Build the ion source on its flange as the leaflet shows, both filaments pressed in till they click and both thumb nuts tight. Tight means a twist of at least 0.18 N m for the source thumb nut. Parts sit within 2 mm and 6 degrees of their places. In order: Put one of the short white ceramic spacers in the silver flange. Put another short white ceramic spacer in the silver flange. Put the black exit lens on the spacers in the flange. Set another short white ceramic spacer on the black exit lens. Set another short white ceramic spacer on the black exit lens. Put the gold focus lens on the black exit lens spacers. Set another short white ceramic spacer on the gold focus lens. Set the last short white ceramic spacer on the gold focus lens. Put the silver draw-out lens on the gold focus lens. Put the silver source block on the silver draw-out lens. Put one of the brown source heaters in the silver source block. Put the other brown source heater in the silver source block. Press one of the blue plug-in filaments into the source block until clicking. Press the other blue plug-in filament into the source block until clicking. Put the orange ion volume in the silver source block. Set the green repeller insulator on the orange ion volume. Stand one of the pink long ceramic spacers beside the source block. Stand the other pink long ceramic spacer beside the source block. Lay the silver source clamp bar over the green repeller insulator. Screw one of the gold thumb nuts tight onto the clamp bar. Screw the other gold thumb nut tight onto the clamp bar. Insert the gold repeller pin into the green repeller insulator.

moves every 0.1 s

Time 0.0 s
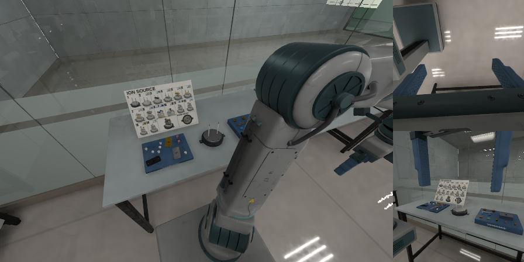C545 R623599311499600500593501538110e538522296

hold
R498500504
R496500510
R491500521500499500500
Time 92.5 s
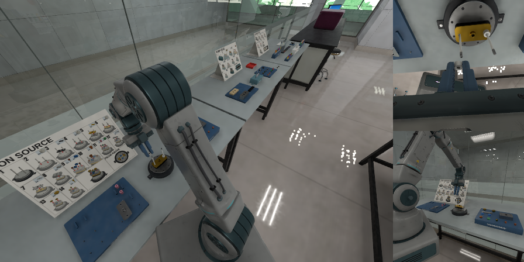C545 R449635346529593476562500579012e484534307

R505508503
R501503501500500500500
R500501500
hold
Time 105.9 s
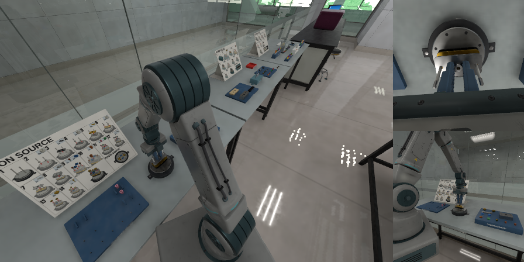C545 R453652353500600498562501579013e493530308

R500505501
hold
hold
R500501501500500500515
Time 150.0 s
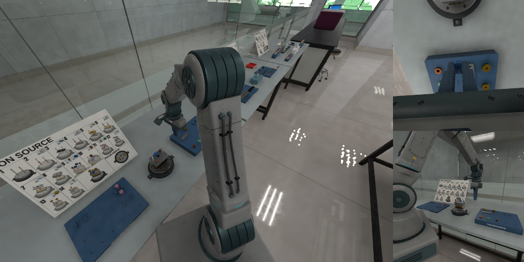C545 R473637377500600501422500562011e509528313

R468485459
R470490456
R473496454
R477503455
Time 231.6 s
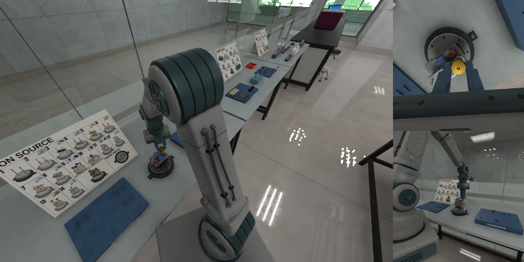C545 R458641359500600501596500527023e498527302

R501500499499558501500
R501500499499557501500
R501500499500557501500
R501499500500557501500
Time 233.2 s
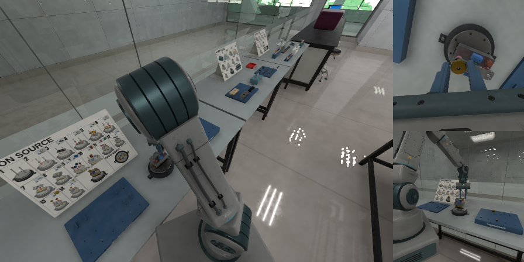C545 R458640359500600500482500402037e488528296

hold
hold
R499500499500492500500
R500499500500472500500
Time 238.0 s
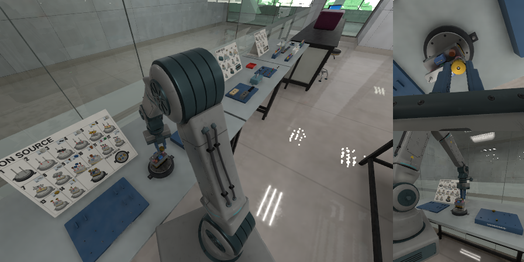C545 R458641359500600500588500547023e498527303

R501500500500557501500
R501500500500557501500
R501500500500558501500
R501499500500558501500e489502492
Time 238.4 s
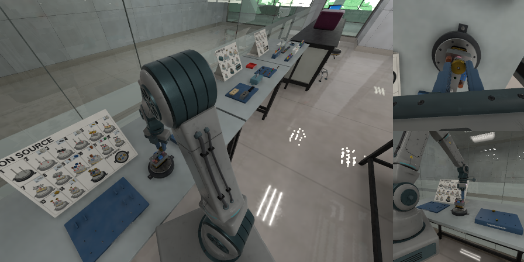C545 R458641359500600500590500456023e495527301

R501499500500557501500
R501499500500557500500
R501499500500555500500
R501499500500548500500
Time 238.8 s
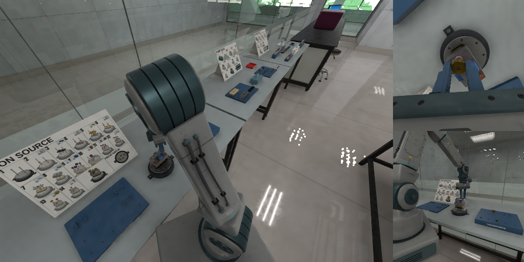C545 R458641359500600500539500408023e491528298

R501499500500539501500
R501499500500532501500
R501499500500528500500
R501499500500524499500
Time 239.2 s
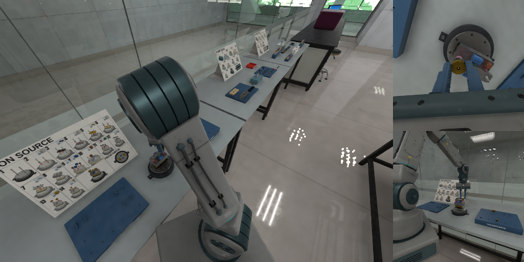C545 R458641359500600500487500401023e488528296

R501499500500521500500
R501499500500518500500
R501499500500514500500
R500499500500508500500
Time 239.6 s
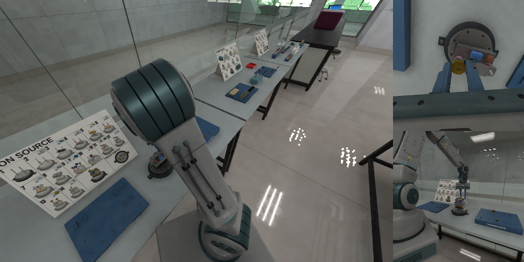C545 R458641359500600500465500406023e487529295

hold
hold
R500499500500501500514
R501499500500501500512
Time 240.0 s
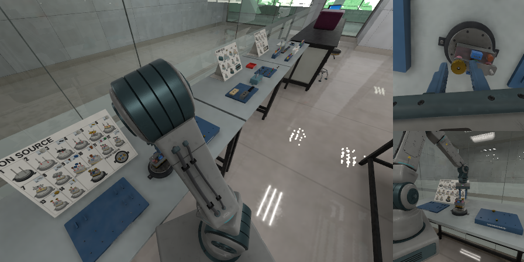C545 R458641359500600500464500407035e487529295

hold
hold
R499500500500492500500
R499499500500470500500
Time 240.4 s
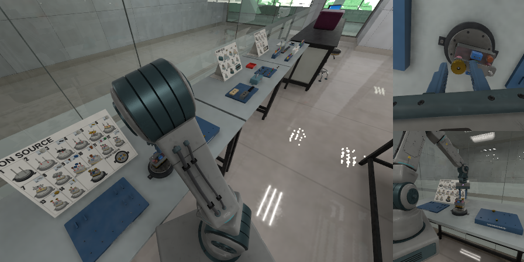C545 R458641359500600500468500405035e487529295

R500498500500452500500
R501498500500444499500
R501498500500443499500
R500497500500443500500
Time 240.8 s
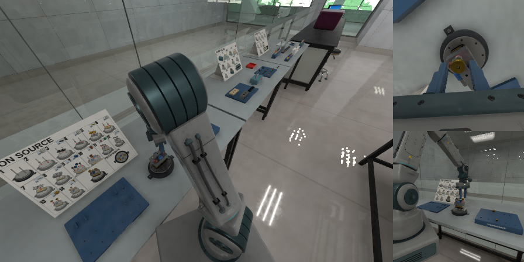C545 R458640359500600500551500414035e491527298

R500497500500443500500
R500498500500443500500
R500496501500451500500
R500490502500473500500
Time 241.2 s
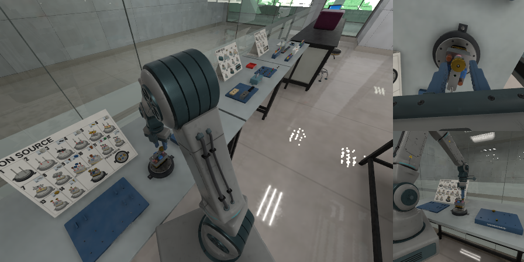C545 R458638359500600500596500471035e496527300

R502485506500489500500
R505484517500492500500
R507488527500488499500
R508495529500483499500
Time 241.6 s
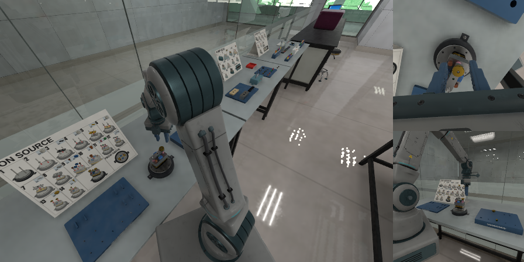C545 R460633365500600500599500483035e497527301

R508501527500481500507
R509503525500481500500
R510504525500481500500
R510506524500480500500
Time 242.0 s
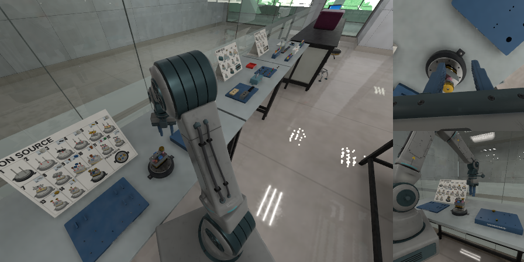C545 R464634378500600500599500515042e496529309

R511506524501480500500
R511506524501481500500
R511506524500481500500
R511507524500481499500
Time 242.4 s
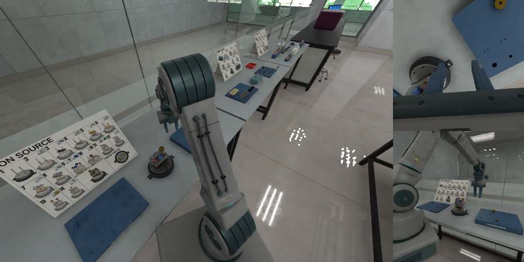C545 R468636387500600500592500539042e497533317

R511507524500480500500
R511507524500480500500
R511507524500481500500
R511507524501481500500
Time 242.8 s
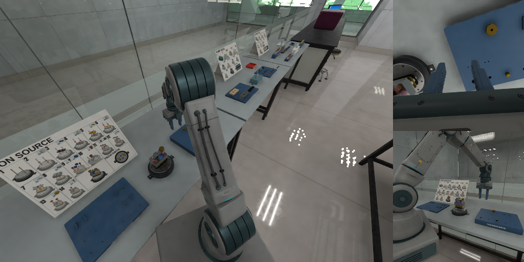C545 R473640398500600499575500566042e498537325

R511506523501480500500e502511517
R511506524500480500500
R511507524500481500500
R512507524500481500500
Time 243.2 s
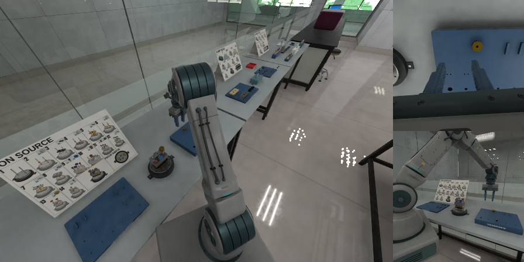C545 R477642408500600500553501585042e500542333

R511509523501481500500
R510516522501482500500
R508521519500486500500
R505521511500493500500
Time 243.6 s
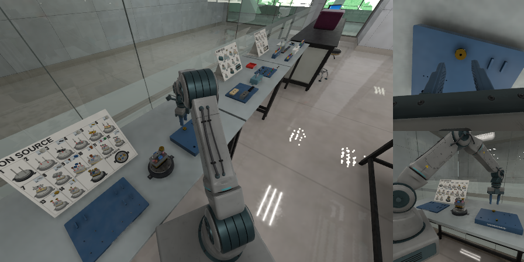C545 R481649417500600499532501595042e502549341

R502515504
R500507500
hold
hold
hold
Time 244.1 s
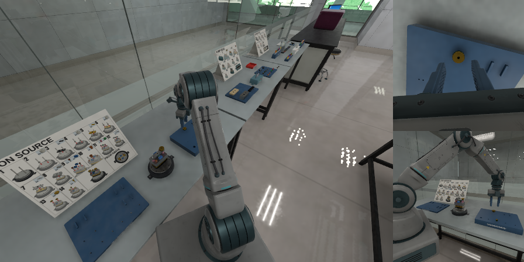C545 R481652417500600500532500595042e502551343

R500505500500499500496
R500512500
R500521500
R500524500
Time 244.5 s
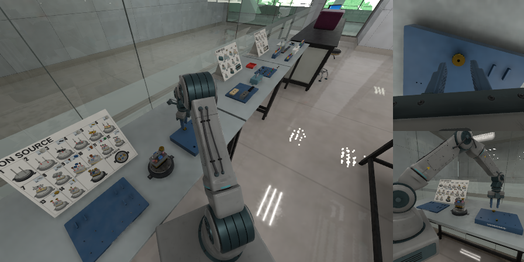C545 R481656417500600500531500595038e502553345

R500521500
R500514500
R500507500
hold
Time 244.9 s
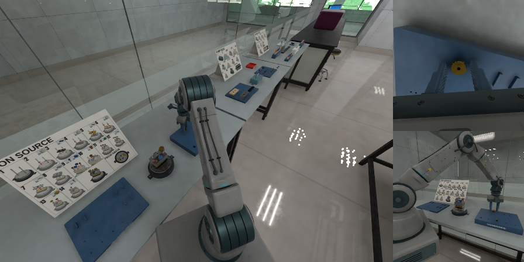C545 R481664417500600500531500595038e501556347

hold
R500499500500500500479
hold
hold
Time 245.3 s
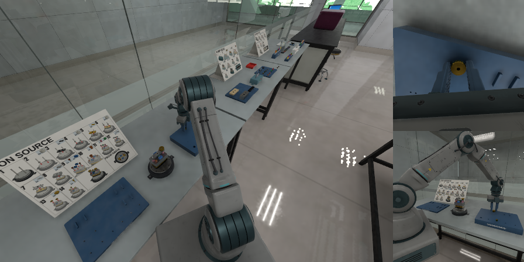C545 R481664417500600500531500595025e501556347

hold
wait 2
R500493500500500500490
R500485499
R498473495501498500500
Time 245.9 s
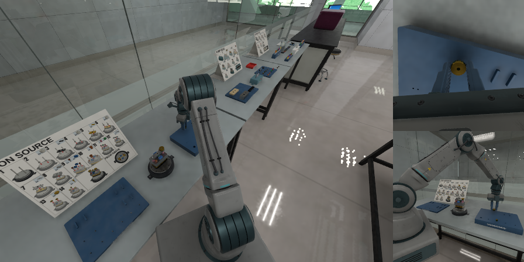C545 R481659417500600500531500595024e502554346

R495465489500495500500
R491468479500489499500
R488477470500484499500
R485484466500481500500
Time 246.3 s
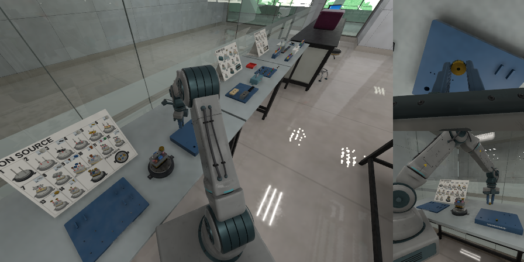C545 R477648407500600501513499599024e503545337

R485486466499481500500
R485487466499482500500
R485487466500482500500
R485487465500481500500
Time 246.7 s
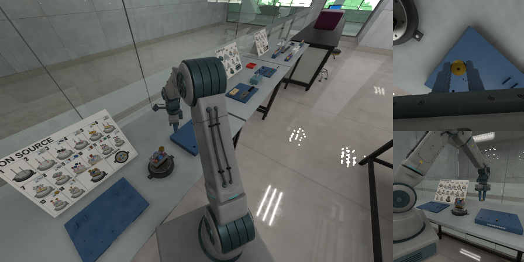C545 R471642393500600501486499599024e504537327

R485487465500481500500
R485487466499481500500
R485487466499482499500
R484489465500482499500
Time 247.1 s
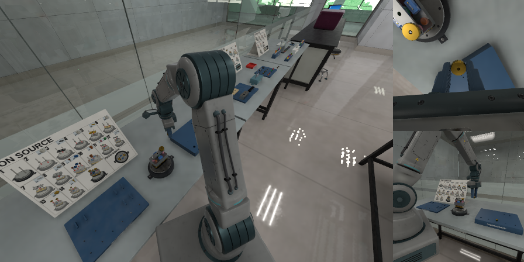C545 R465637380500600500462500593024e506531318

R483491465500481500500
R483492465500481500500
R483494465499482500500
R482497465499482500500
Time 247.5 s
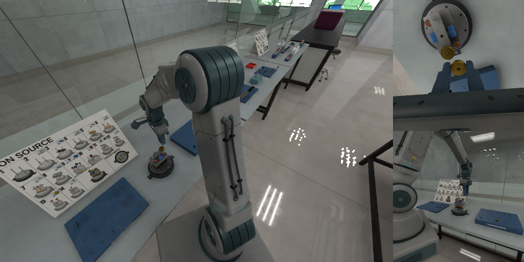C545 R458634363500600500436500577024e506527309

R481498465500482500500
R480499465500485500500
R481501465500488500500
R486505475499493500500
